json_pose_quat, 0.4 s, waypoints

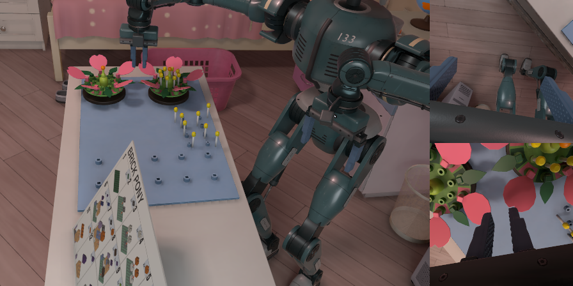R 426 -443 156, 0 0 -100, -77 63 0, 21. L 409 252 257, 0 0 -100, 0 -100 0, 110. Base. Camera 1157 624 858, -57 -55 -61, -74 66 10
{"right": {"position": [0.426, -0.443, 0.156], "rotation": [0.000, 0.427, -0.904, 0.002], "gripper": 0.021}, "left": {"position": [0.409, 0.252, 0.257], "rotation": [0.000, 1.000, 0.000, 0.000], "gripper": 0.110}, "base": [0.000, 0.000, 0.000]}

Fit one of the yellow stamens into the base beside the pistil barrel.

{"right": {"position": [0.399, -0.310, 0.117], "rotation": [-0.001, 0.529, -0.849, -0.004]}}
